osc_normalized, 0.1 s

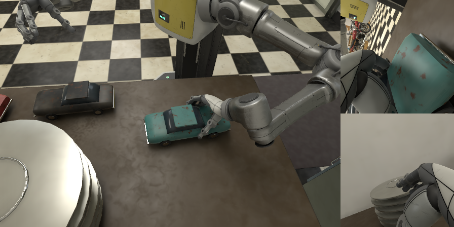R 592 -67 294, 6 87 -49, 93 13 34, 104, tips 9 -10 133, 25 112 135, 7 113 135, -11 113 131. L 422 355 39, 42 -33 -85, 62 79 0, 103, tips 9 10 132, 25 -111 135, 7 -107 135, -11 -106 131. Camera 806 535 655, -46 -36 -81, -64 77 2

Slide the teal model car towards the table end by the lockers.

[0.000, 0.000, 0.000, 0.000, 0.000, 0.000, -1.00, 0.000, 0.000, 0.000, 0.000, 0.000, 0.000, 0.000, 0.000, 0.000, 0.000, 0.000, 0.000, 0.038, 0.129, 0.001, 0.004, -0.006, 0.005, -0.69, -0.006, 0.000, 0.000, 0.000, 0.000, 0.000, 0.000, 0.000, 0.000, 0.000, 0.000, 0.000]
